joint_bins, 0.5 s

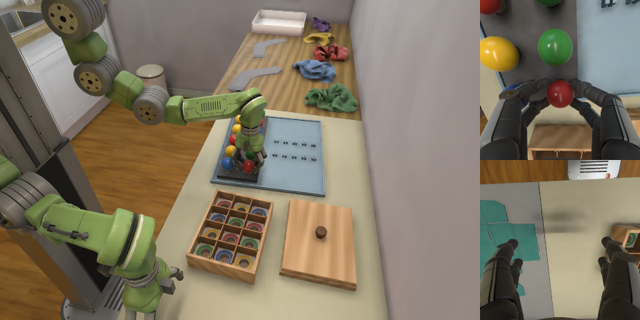R joints 14 -20 71 62 120 148 15, 459 -293 148, 0 0 -100, 0 100 0, 126, tips 18 -74 147, 18 74 147, -18 74 147, -18 -74 147. L joints 7 2 41 58 134 128 -56, 533 253 63, -1 0 -100, 100 -6 -1, 30, tips 18 23 146, 18 -23 146, -18 -23 147, -18 24 146. Torso joints 805. Base. Camera 679 -495 784, -17 72 -67, 97 23 0

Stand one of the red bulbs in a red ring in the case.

128 128 128 128 128 128 128 255 128 128 128 128 128 128 128 128 128 128 128 128 128 125 138 128 119 141 120 24 128 127 127 128 129 128 128 130 127 128 126 127 128 128 128 128
